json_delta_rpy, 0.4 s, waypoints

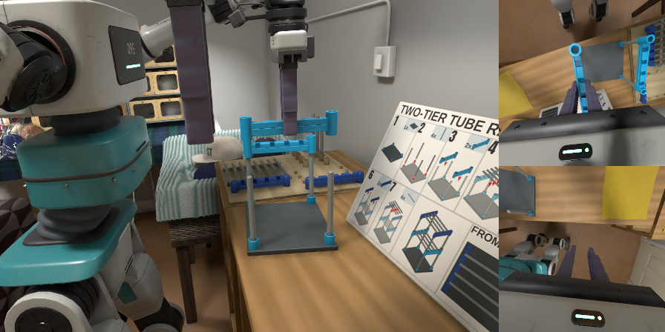R 300 -365 336, 0 0 -100, 1 -100 0, 30. L 436 -77 265, 0 0 -100, 4 100 0, 17. Base. Camera 333 -706 406, 4 95 -32, 100 -6 -6

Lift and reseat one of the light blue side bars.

{"right": {"position": {"x": 0.2, "y": 0.0, "z": -0.1}}, "left": {"position": {"x": 0.0, "y": 0.1, "z": -56.7}, "grip": 0.00}}
